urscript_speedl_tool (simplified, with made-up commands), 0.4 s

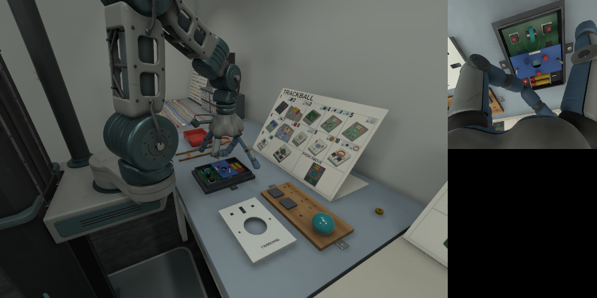R 3 332 598, 0 100 0, 56 0 83, 2, tips 0 -10 128, 109 0 149, 0 10 128, -110 0 149. Base. Camera 1224, -1 45 90, 100 2 0

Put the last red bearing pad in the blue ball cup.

speedl(in_tool([0.034, -0.006, 0.111, 0.00, 0.00, 0.01]), a=5)
rq_move(255)
set_thumb([0.000, 0.000, 0.000])
set_index([0.000, 0.000, 0.000])
set_middle([0.000, 0.000, 0.000])
set_ring([0.000, 0.000, 0.000])
set_base([0.000, 0.000, 0.000])
